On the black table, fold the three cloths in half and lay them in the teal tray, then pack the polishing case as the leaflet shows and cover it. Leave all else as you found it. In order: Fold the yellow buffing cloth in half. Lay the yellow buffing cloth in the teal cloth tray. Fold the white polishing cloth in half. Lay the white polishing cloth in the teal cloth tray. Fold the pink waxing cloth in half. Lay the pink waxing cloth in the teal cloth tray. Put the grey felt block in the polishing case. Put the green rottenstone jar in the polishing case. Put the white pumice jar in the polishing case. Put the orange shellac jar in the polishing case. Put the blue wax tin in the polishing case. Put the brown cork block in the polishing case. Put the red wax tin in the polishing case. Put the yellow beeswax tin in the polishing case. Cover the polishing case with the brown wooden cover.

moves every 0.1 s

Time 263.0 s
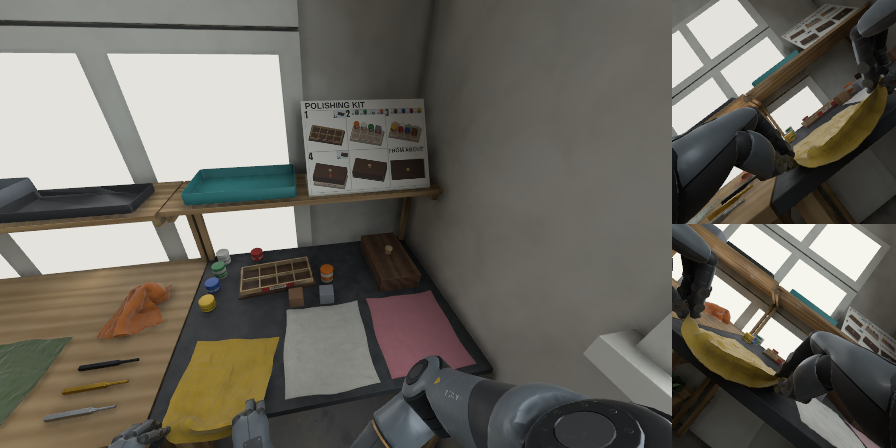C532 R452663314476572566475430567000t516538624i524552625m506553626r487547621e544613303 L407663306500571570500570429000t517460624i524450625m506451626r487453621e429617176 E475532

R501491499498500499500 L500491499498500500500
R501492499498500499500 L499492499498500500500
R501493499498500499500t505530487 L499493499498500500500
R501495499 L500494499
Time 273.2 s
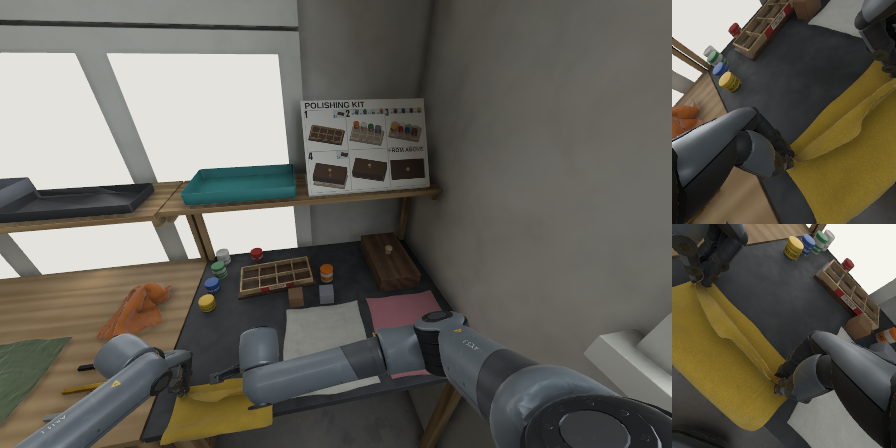C532 R454669334510595472467530590000t516539624i524552625m506553626r487547621e549599317 L405669331500596470500470404000t517459623i524449625m506451626r487453621e390593235 E475532

R499503505494500498500 L499503505494500500500
L500502503496500500500
hold
hold
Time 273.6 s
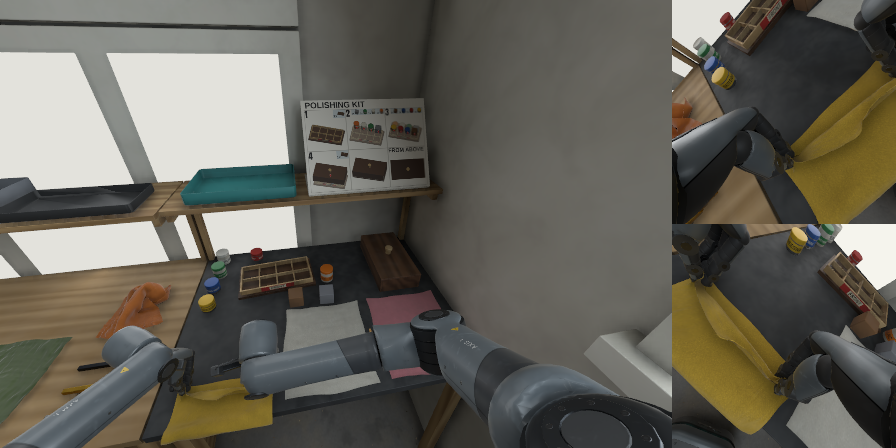C532 R454670335512594468467534588000t516539624i524552625m506553626r487547621e547599317 L405670332500594465500465406000t517459623i524449625m506451626r487453621e392593239 E475532

hold
hold
Rt504529487r500501500 Lt503475489
Rt503520491i499488495m500495496r500505501 Lt502484493i499510495m500503496r500495500
Rt502503497i500503499m500506498r499509500 Lt501501498i500496499m500492498r499486501
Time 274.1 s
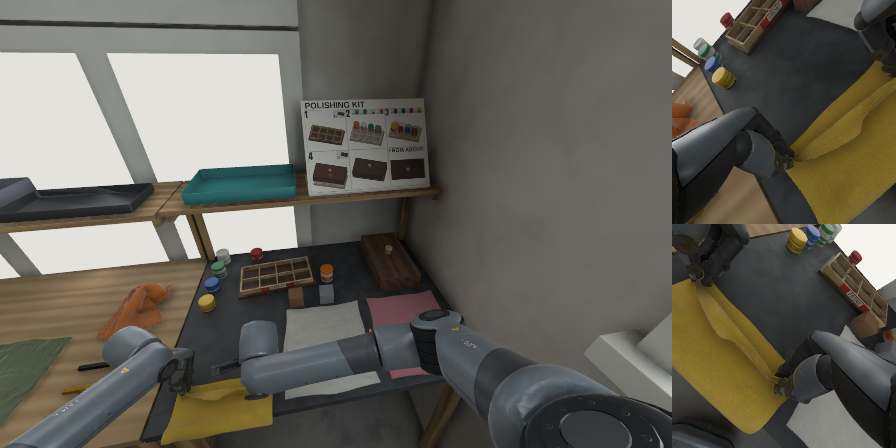C532 R454670335512594468467534588000t516539624i524552625m506553626r487549621e547599317 L405670332500594466500466406000t517459623i524449625m506450626r487452621e392593239 E475532

Rt501490499i501513499m500511498r498520502 Lt500513501i501486500m500487500r499484500
Rt501487500i502516500m500513500r499514500 Lt500515501i501487499m500487499r499489500
Rt500487501i501513500 Lt500513501i501488500m500489500r499493499
Rt500495501i500504500m500503501r500502499 Lt500505500i500495500m500495500
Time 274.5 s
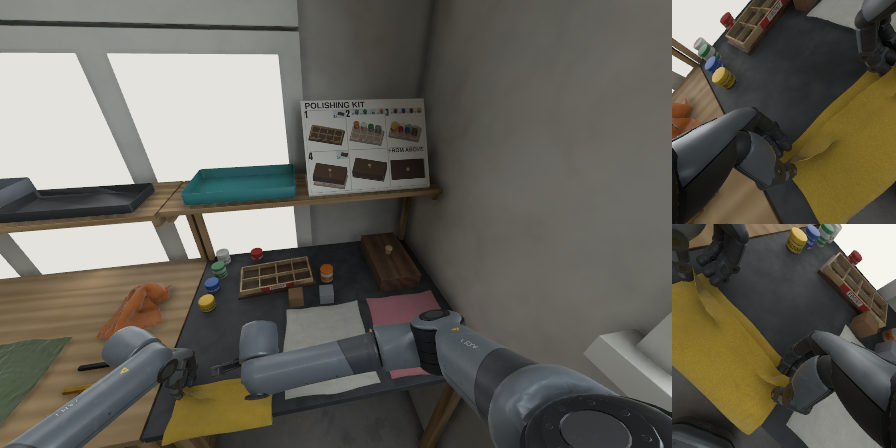C532 R454670335512594468467534588022t517528623i525567625m506566625r486565621e547599317 L405670332500594466500466406021t517472623i525435624m506435624r486436621e392593239 E475532

Rt500499500 Li500499500
hold
Ri500499500
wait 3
R500500503 L500499502
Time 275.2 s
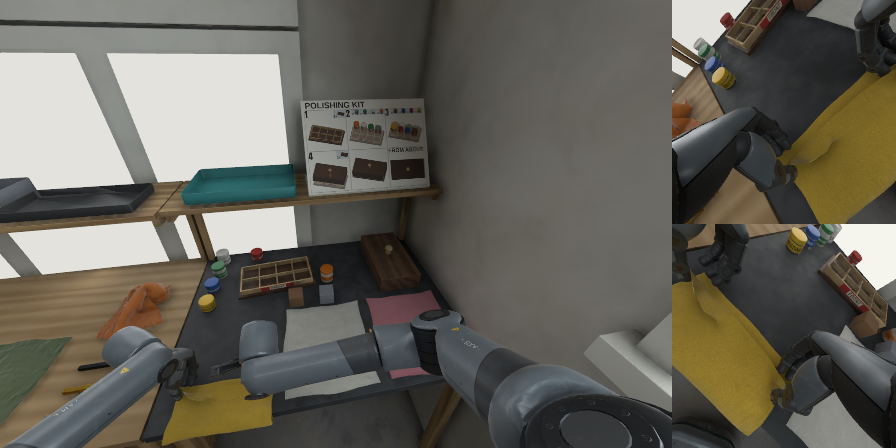C532 R454670335512594468467534588023t517527623i525567625m506566625r486566621e547599317 L405670332500594466500466406023t517473623i525433624m506433625r486434621e392593239 E475532

R499500506499500499500 L499499504
R498499508 L499499506
R498499509 L499499507
R499499510 L499498507
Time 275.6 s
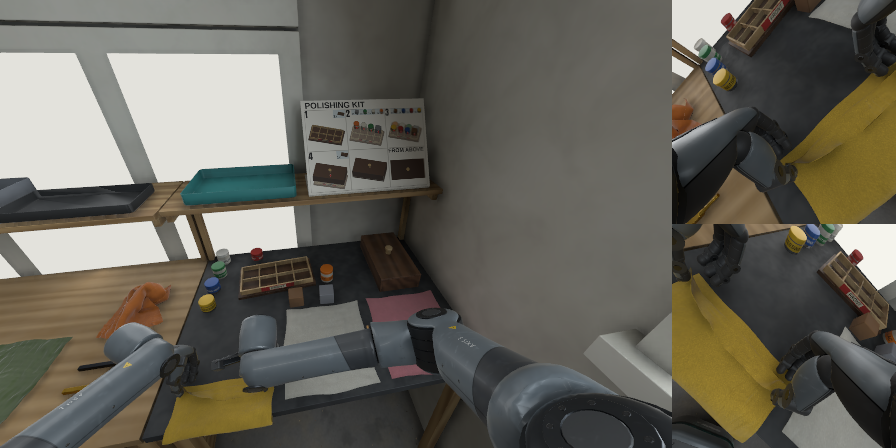C532 R454669338513594467467535588023t517527623i525567625m506566625r486566621e546598317 L405669334500594466500466406023t517473623i525433624m506433625r486434621e393592241 E475532

R498499510 L499497507501500501500
R498498511501501500500 L499497507
R498498512502501501500 L499497506502500500500
R498497512503500501500 L499495506503500500500
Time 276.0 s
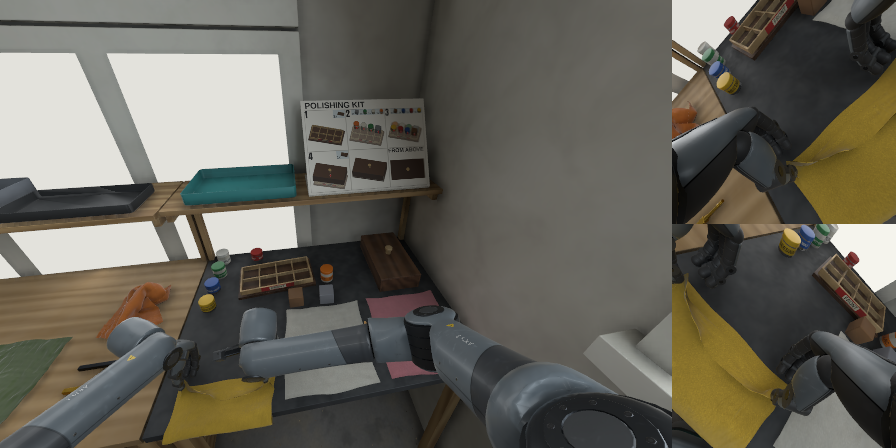C532 R453669343512594468468534589023t517527623i525567625m506566625r486566621e544597318 L404668337500594467500467406023t517473623i525433624m506433625r486434621e394592243 E475532

R498495511504500501500e500494504 L498493505504500500500
R499493508504500502500 L499492503505500500500
R500492505505500502500 L500492500505500500500
R500492502505500502500 L500492499505500500500
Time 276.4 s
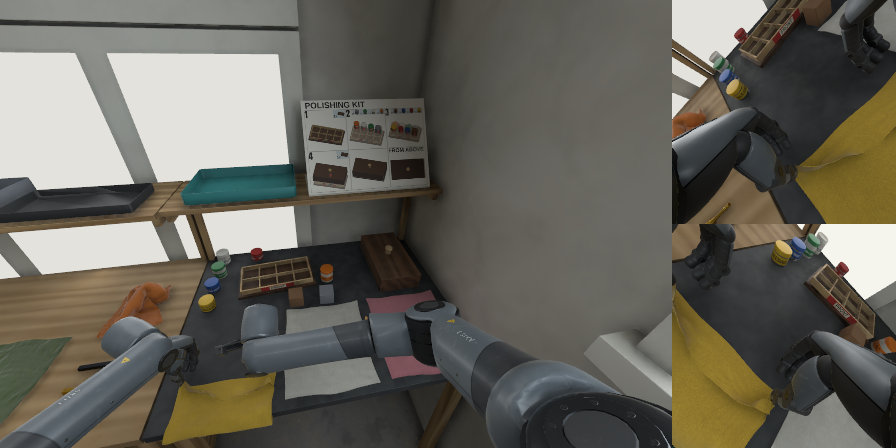C532 R452666347510596474467527590023t517527623i525567625m506566625r486566621e545595319 L404665339500596473500473404023t517473623i525433624m506433625r486434621e392592241 E475532

R500491500505500502500 L500492499506500500500
R500490499506500502500 L500492499506500500500
R500490500506500502500 L500492498506500500500
R501490500505500502500 L500492498505500500500
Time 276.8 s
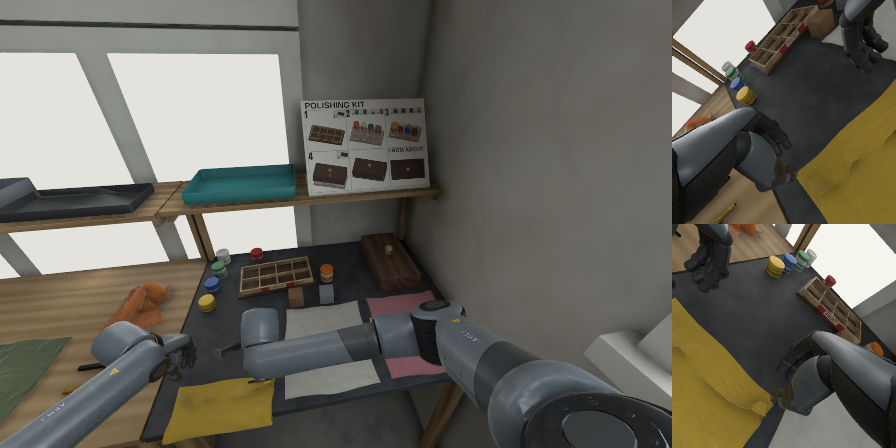C532 R452662347507598483467519592023t517527623i525567625m506566625r486566621e547595320 L404662339500598482500482402023t517473623i525433624m506433625r486434621e390592236 E475532

R500491499504500502500 L501493498505500500500
R500495499
R500499499501500500500
L500500500
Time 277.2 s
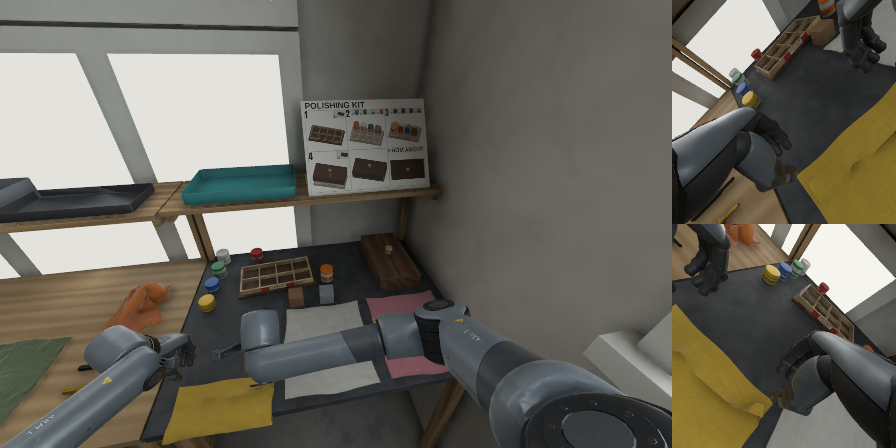C532 R452660347505599487466514593023t517527623i525567625m506566625r486566621e549595320 L404660338500599486500486401023t517473623i525433624m506433625r486434621e389592233 E475532

hold
L500499500
hold
R501500495501500500500t500494500i501505500m500506500r499506500 L501500495502500500500t500506500i501494500m500494500r499493500
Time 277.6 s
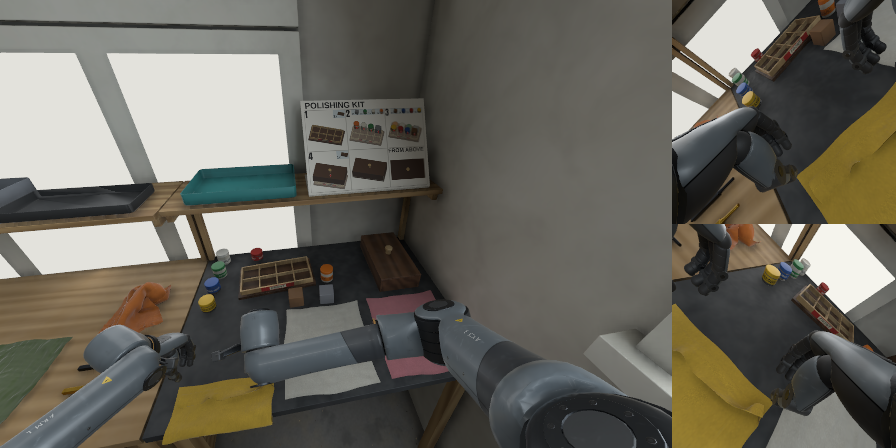C532 R452660347505599487466514593023t517527623i525567625m506566625r486566621e549595320 L404660338500599486500486401023t517473623i525433624m506433625r486434621e389592233 E475532

R501500487504500501500t500489500i501511500m500511500r499510500 L503501487504500500500t500511500i501489500m500488500r499488500
R502500479507500502500t500485500i501515500m500515500r499511500 L506501479507500500500t500515500i501485500m500485500r499487501
R501499474508500503500r499511500 L508499476509500500500r499490500
R501500472509500503500e506507494 L508500473509500500500
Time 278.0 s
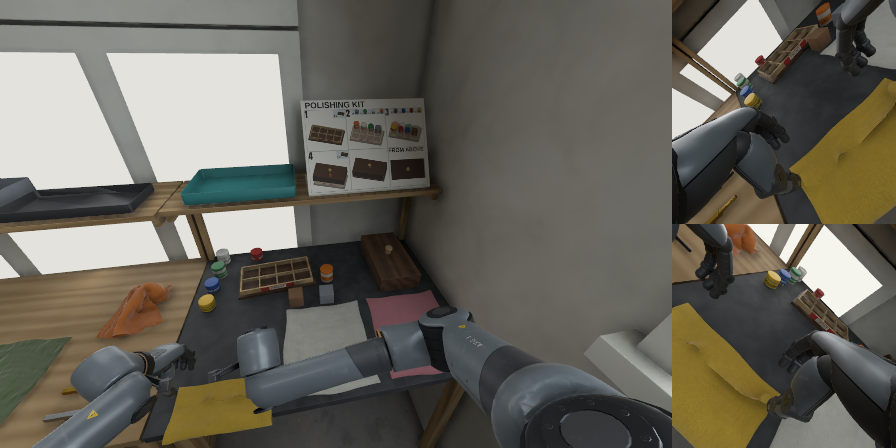C532 R453660340502600495466505594051t517513624i527581625m506581625r485579621e551598317 L406660331499600496500496400052t517487623i527419625m506419625r484420621e387594222 E475532

R501501472509500504500 L508501473509500500500
R502501472510500504500 L508502473510500500500r500499500
R502502472510499504500 L508502474511501500500
R502502473511499504500 L508503474512501499500
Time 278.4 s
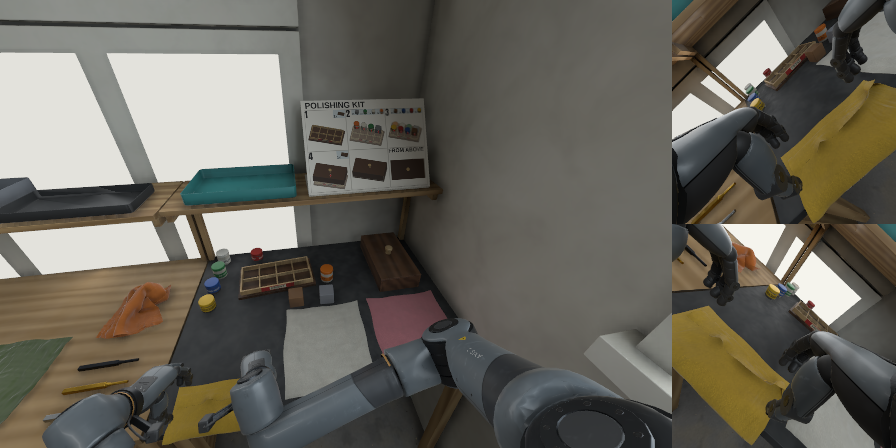C532 R453660328496599510466489593055t517511623i527582625m506583625r484583621e553602314 L410660320499599511500511401056t517490623i527417624m506417625r484417621e388596205 E475532

R501502475511500504500e498509492 L508503475512500499500
R501503477512500504500e496508492 L507504478513500500500
R502503481512500504500e496508492 L505504482513500500500
R503504485512500504500 L503506485513500500500
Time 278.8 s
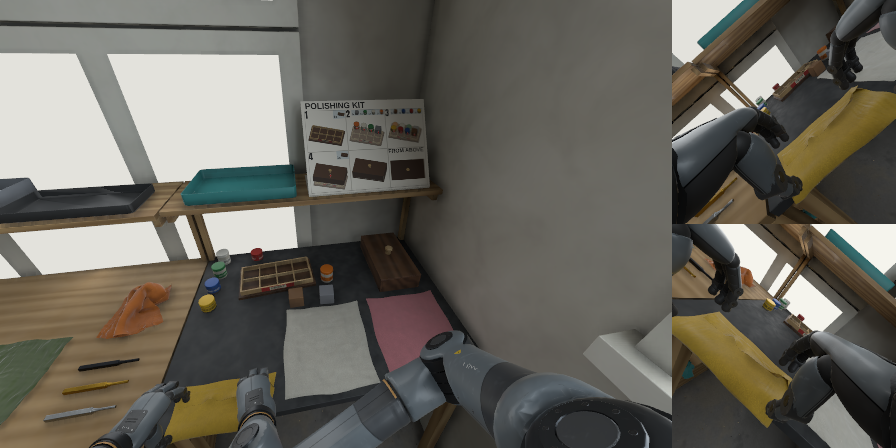C532 R454661319490596528467470590055t517511623i527582625m506583625r484583621e552606310 L413661312500595530500530405056t517490623i527417624m506417625r484417621e397602189 E475532

R503506489512500504500 L502507489513500500500
R502509491512500505500 L502510491513500500500
R502513493512500505500 L501514492513500500500
R502517494512500504500 L501517493513500500500
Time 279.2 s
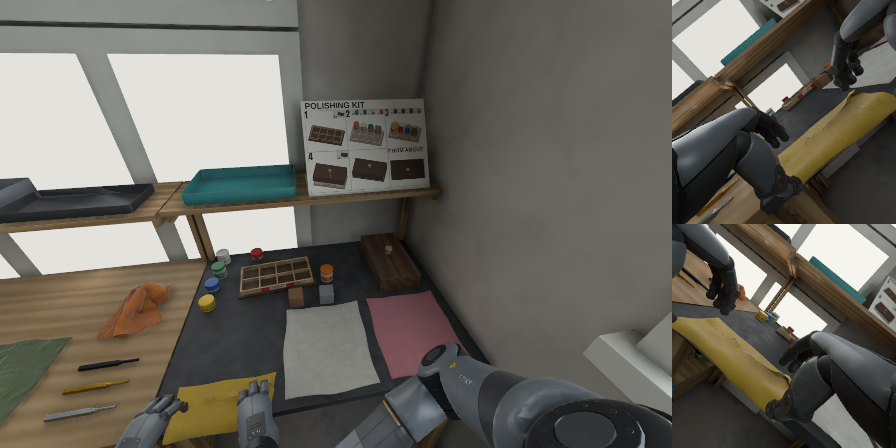C532 R454665316484588545470452583055t517511623i527582625m506583625r484583621e550610306 L413665308500588548500548412056t517490623i527417624m506417625r484417621e414612179 E475532

R502519494512500504500 L500519494513500500500
R502519496512500504500e489508490 L500520495513500500500
R502518497511500504500e488507490 L501519496513500500500
R500517499511500504500e488508489 L501517499512500500500
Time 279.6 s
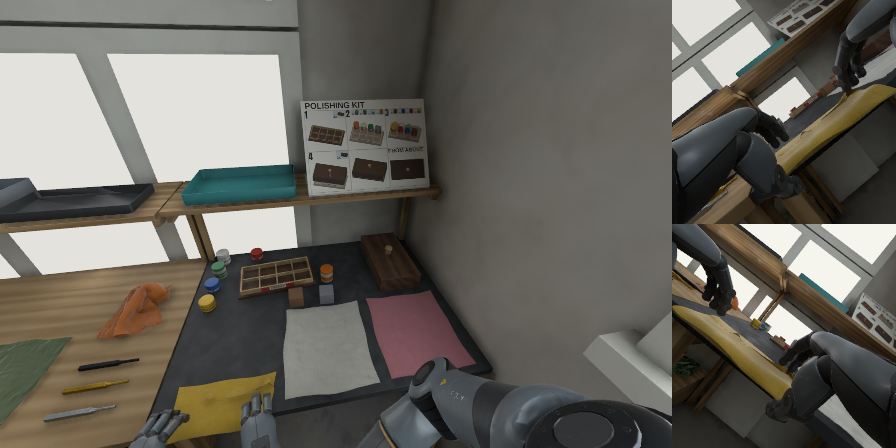C532 R455672314478577560473436572055t517511623i527582625m506583625r484583621e546614301 L413672307500577564500564423056t517490623i527417624m506417625r484417621e432620179 E475532

R500516501511500504500 L499515502512500500500
R500512505510500504500 L498512505511499500500
R499508509507500503500 L498508508508499500500
R499504512504500501500 L498504512505500500500
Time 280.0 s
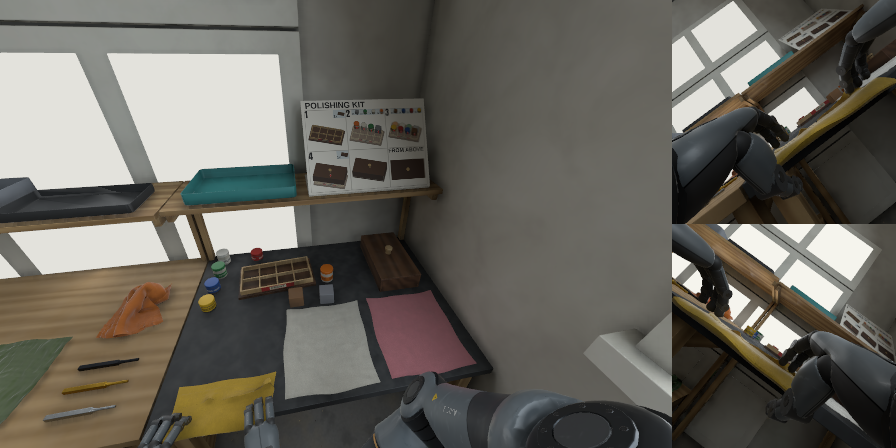C532 R454677317474566570477425562055t517511623i527582625m506583625r484583621e542616297 L412677309500566575500575434056t517490623i527417624m506417625r484417621e440624185 E475532

R498500513503500501500 L497499514
R498498512 L498497512501500500500
hold
hold
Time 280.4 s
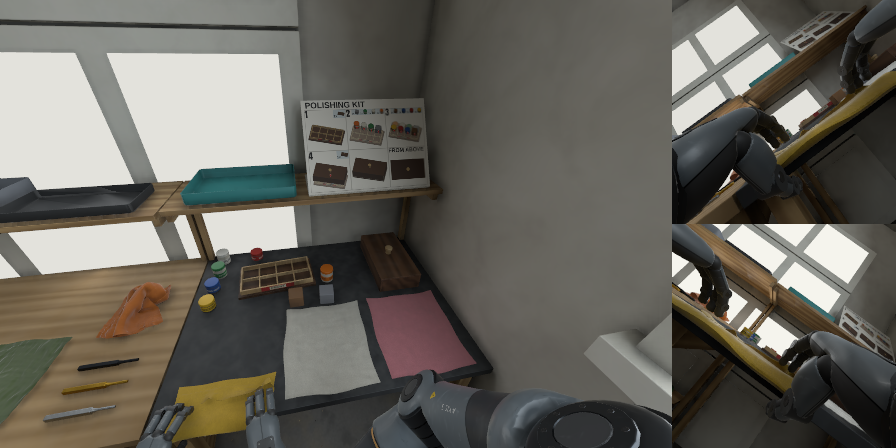C532 R454677321474564572478423560055t517511623i527582625m506583625r484583621e541616298 L412676313500564577500577436056t517490623i527417624m506417625r484417621e439625189 E475532

hold
hold
R500499500t500504500i500497500m500497499r500497500 L500499500t500496500i500503500m500503500r500503500
R500497500t500506500i500495500m500494499r500495500 L500498500t500494500i500505500m500505500r500505500
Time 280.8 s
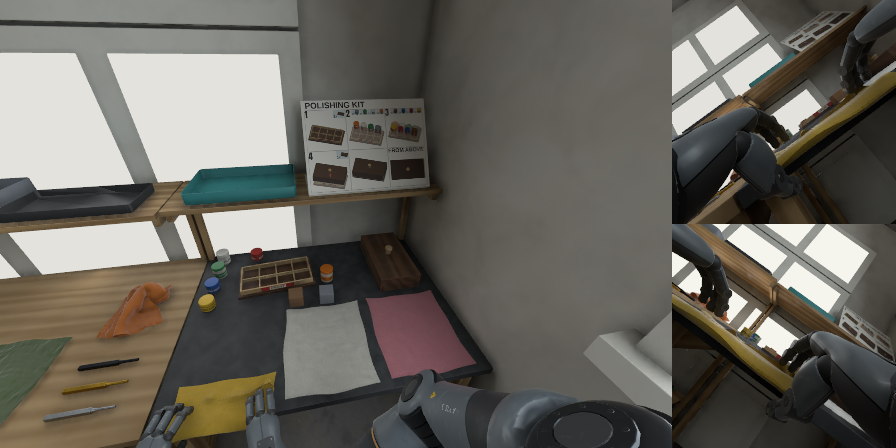C532 R454676321474564572478423560054t517511623i527582625m506582625r484582621e541616298 L412676313500564577500577436055t517489623i527418624m506418625r484418621e439625189 E475532

R500496499m500495500r500495500 L500498499i500505500m500505500
R500497498t500504500i500495500m500495500r500495500 L500498498t500496500i500505500m500505500r500505500
R501497498t500504500i500495500m500495500r500495500 L500497498t500496500i500505500m500505500r500505500
R501497499i500495500m500495500r500494500 L500497498i500505500m500505500r500505500
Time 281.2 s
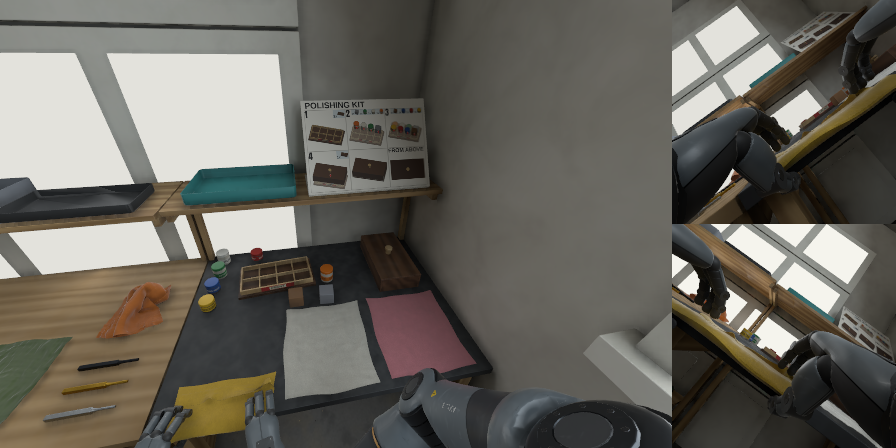C532 R454675320474564572478423560041t517517623i526575625m506575624r485575621e542615298 L412675313500564577500577436042t517483623i526425624m506424625r485424621e439625188 E475532

R501497499t500504500i500495500m500495500r501494500 L500497498t500496500i500504500m500505500r500505500
R501497498t500504500i500495500m500495500r501494500 L500497498i500504500m500505500r500505500
R501497498t500504500i500495500m500495500r501494500 L500497498t500496500i500504500m500505500r500505500
R500497498t500504500i499495500m500495500r501494500 L500497498t500496500i500504500m500505500r500505500
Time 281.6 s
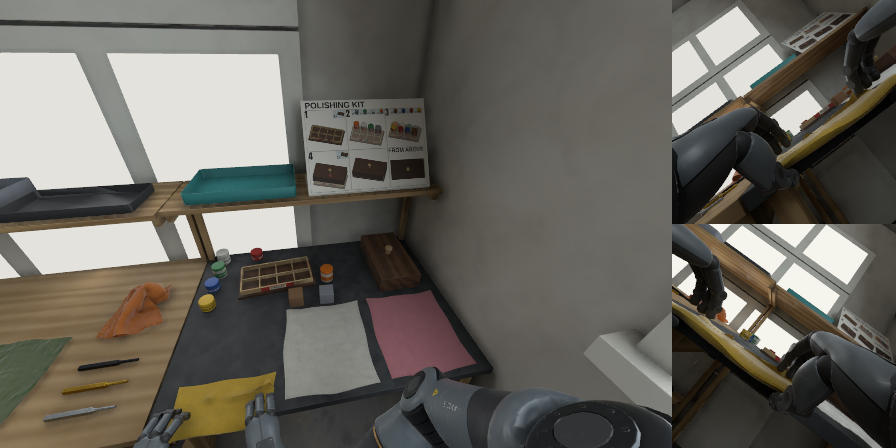C532 R454674319474564572478423560030t517522623i526569625m506569624r486568621e542615299 L412674312500564577500577436032t517479623i526430624m506431625r485430621e439624187 E475532

R500497498t500504500i499495500m500495500r501494500 L500496498t500496500i500504500m500505500r500505500
R501497498t500504500i499495500m500495500r501494500 L500496498t500496500i500504500m500505500r500505500
R501497498t500504500i499494500m500495500r501494500 L500497498t500496500i500504500m500505500r500505500
R501497498t500505500i499494500m500495500r501494499 L500498498t500496500i500504500m500505500r500505500
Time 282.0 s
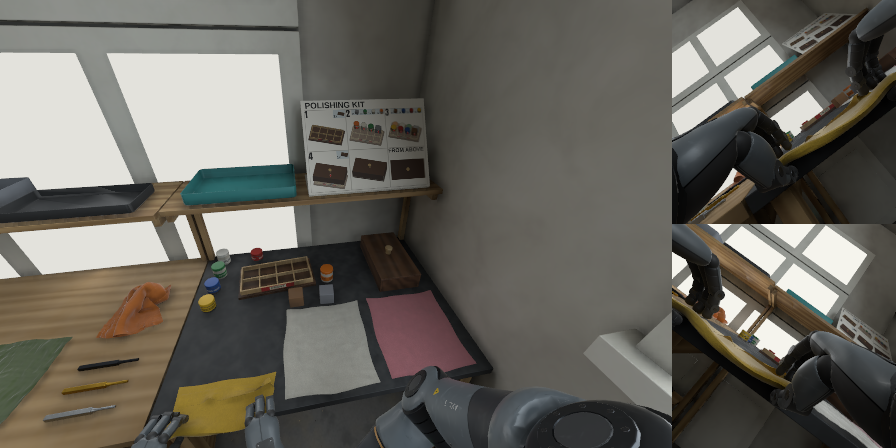C532 R454672319474564572478423560019t517526624i525563625m506562625r486560621e543615299 L412672311500564577500577436022t517474623i525435624m506437625r486437621e439624186 E475532

R501497498t500505500i499494500m500495500r501494499 L500497498t500496500i500504500m500505500r500505500
R500497498t500505500i499494500m500495500r501494500 L500497498t500496500i500504500m500506500r500505500
R500498498t500505500i499494500m500495500 L500498498t500496500i500504500m500506500r500505500
R501500498t500505500i499493500m500495500r500495500 L500500498t500495500i500505500m500506499r500505500
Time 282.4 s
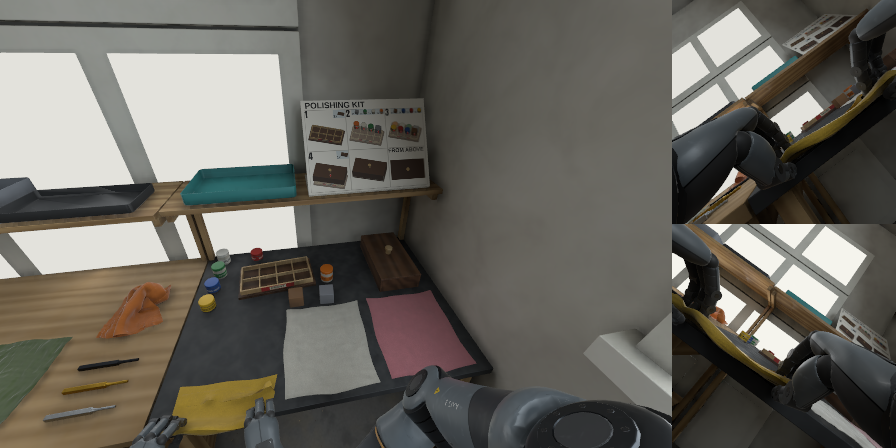C532 R455671318474564572478423560007t517532624i524556625m506556625r487553621e543615299 L412671310500564577500577436012t517470624i525440625m506443625r487443621e439623184 E475532

R501502498t500506500i499493499m500495500r500495500 L500502498t500495500i500505500m500507499r500505500
R501502498t500506500i499494499m500495500 L500502498t500494500i500505500m500507499r500505500
Rt500507500m500494500 L500502498t500492499i500505500m500502499r500505500
R500501499t501509498i499493498m500498499 Lt500497499i500505500r500505500
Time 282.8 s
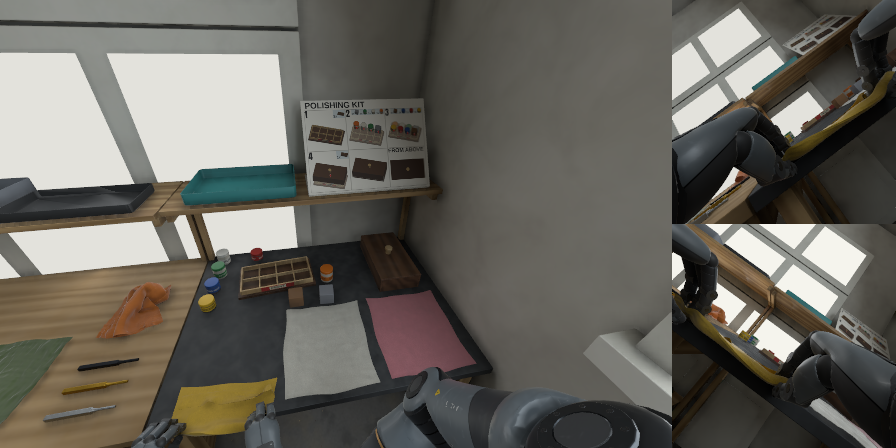C532 R455672317474564572478423560002t516534625i524553626m506551626r487548621e543615299 L411672309500564577500577436007t517469625i524446625m506444627r487449621e439623184 E475532

Rt502520493i499487495m500495497 Li499505500
Rt504530488i498481492m500491495 Li499506499
Rt504531487i498480491 Lt501485496i500505497m500506497
Lt502475492i499509495m500509496
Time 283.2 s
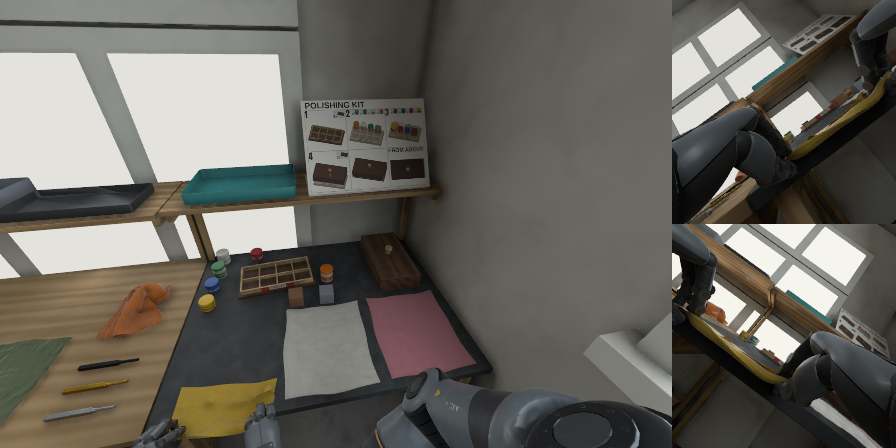C532 R455672317474564572478423560000t516536624i524552625m506551625r487548621e543616299 L411672309500564577500577436005t517469624i524450625m506445625r487452621e439623184 E475532

Lt503469488i499513493m500510495
hold
hold
R500495500498500499500e501496506 L500496501498500499500
